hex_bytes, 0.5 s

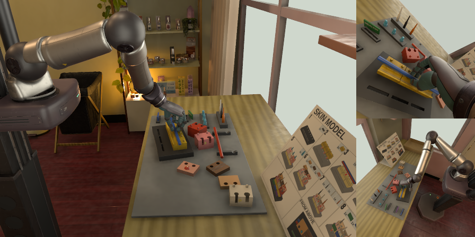R -33 538 1030, 0 100 0, 99 1 16, 6, tips 15 36 125, 24 57 126, 6 57 125, -10 43 56, -22 42 51. Base. Camera 615, -2 43 90, 100 4 0

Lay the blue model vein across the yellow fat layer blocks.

8038027CB8127F8800CAE7EA72282A80E8BC81780088F8238067E182A8067EC817800800800
